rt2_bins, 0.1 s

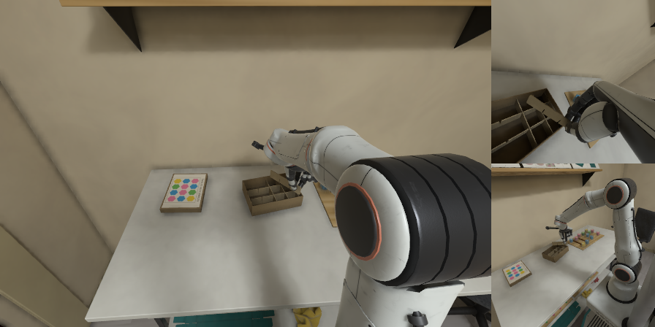R 637 -70 133, 5 -5 -100, 66 -75 6, 0, tips 21 58 177, 34 77 178, 9 77 178, -14 60 80, -31 59 72. Base. Camera 28 152 699, 80 -4 -60, -5 -100 0

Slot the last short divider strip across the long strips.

0 129 146 126 129 128 116 255 128 128 128 128 128 128 128 128 128 128 128 128 128 128 128 128 128 128
